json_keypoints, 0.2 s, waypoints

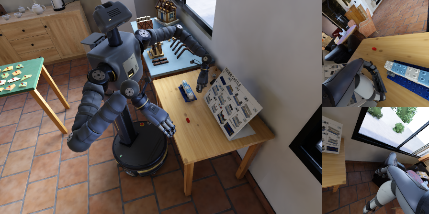R 470 -318 420, 0 0 -100, 100 0 0, 96, tips 15 -12 123, 21 106 124, 4 106 125, -13 107 122, -28 104 102. L 455 323 99, 0 1 -100, -9 100 1, 59, tips 15 -1 125, 24 -75 125, 6 -76 124, -10 -42 57, -22 -41 51. Base. Camera 738 -739 1075, -35 58 -73, 90 44 -8
{"right": {"points": [470.3, -317.7, 540.2, 412.1, -317.6, 420.3, 528.1, -317.6, 420.1], "thumb": [14.9, -12.0, 123.1], "index": [21.1, 105.7, 124.2], "middle": [3.9, 106.3, 125.3], "ring": [-12.5, 106.7, 121.6], "little": [-28.1, 104.4, 102.2]}, "left": {"points": [455.2, 322.2, 219.4, 451.7, 362.5, 99.6, 458.8, 283.6, 99.1], "thumb": [14.8, -0.9, 124.8], "index": [24.0, -74.6, 125.3], "middle": [6.4, -75.6, 124.4], "ring": [-9.6, -41.7, 56.8], "little": [-21.7, -41.0, 51.4]}, "base": [0.0, 0.0, 0.000]}

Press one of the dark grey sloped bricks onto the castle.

{"right": {"points": [469.9, -317.9, 540.3, 411.9, -317.9, 420.3, 527.9, -317.8, 420.3]}, "left": {"points": [426.5, 323.1, 229.2, 414.6, 354.1, 109.5, 438.0, 293.8, 109.0], "thumb": [15.9, -13.2, 125.4], "index": [23.0, -65.4, 123.6], "middle": [6.2, -72.4, 123.4], "ring": [-10.6, -42.7, 55.8], "little": [-21.7, -42.0, 50.4]}}
